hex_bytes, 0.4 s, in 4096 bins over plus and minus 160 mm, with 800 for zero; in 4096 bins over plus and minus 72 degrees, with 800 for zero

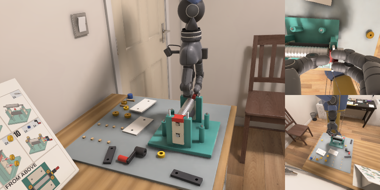R 136 305 710, 0 100 1, 42 -1 91, 2, tips 0 -17 158, 15 6 156, -15 9 158. Camera 429, -3 38 92, 100 8 0

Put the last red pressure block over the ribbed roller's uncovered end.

80180C780800800800C158007698198009108248008E1819
